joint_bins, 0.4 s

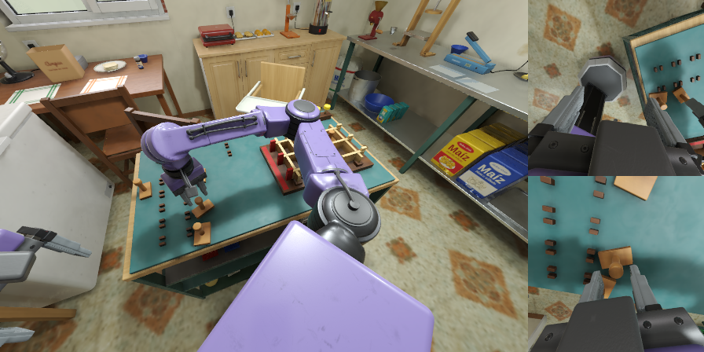R joints 92 51 95 117 -47 -117 114, 437 -160 101, 0 0 -100, -14 -99 0, 42. L joints 159 33 52 116 -9 -95 116, 370 110 250, 0 0 -100, 48 -88 0, 94. Torso joints 672. Base. Head -52 52. Camera 96 -60 561, 38 -49 -78, -79 -61 0

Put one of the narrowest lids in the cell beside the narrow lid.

121 128 129 128 120 131 126 115 129 128 128 127 129 127 128 255 127 128 128 128 128 128
